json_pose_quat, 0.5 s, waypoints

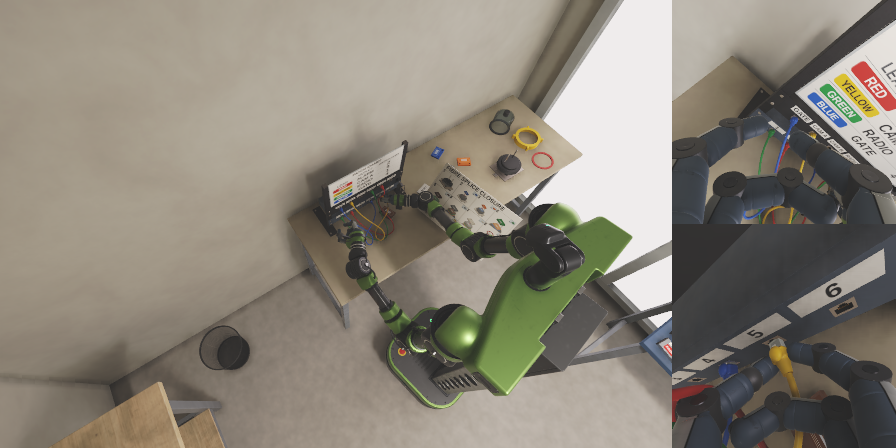R 730 -242 914, 76 12 -63, -29 -81 -51, 0, tips 0 -12 146, 12 10 144, -12 -22 97. L 661 95 1151, 81 -21 -55, 14 -83 53, 0, tips 0 13 146, 12 -21 146, -12 22 97. Base. Camera 146 537 2552, 35 -27 -89, -68 -73 -5
{"right": {"position": [0.730, -0.242, 0.914], "rotation": [0.182, -0.869, 0.248, -0.387], "gripper": 0.000, "thumb": [0.000, -0.012, 0.146], "index": [0.012, 0.010, 0.144], "middle": [-0.012, -0.022, 0.097]}, "left": {"position": [0.661, 0.095, 1.151], "rotation": [0.217, 0.859, 0.190, 0.424], "gripper": 0.000, "thumb": [0.000, 0.013, 0.146], "index": [0.012, -0.021, 0.146], "middle": [-0.012, 0.022, 0.097]}, "base": [0.000, 0.000, 0.000]}

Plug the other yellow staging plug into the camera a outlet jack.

{"right": {"position": [0.733, -0.240, 0.914], "rotation": [0.164, -0.858, 0.287, -0.394], "thumb": [0.000, 0.002, 0.140], "index": [0.012, -0.007, 0.135]}, "left": {"position": [0.661, 0.094, 1.151], "index": [0.012, -0.022, 0.146]}}
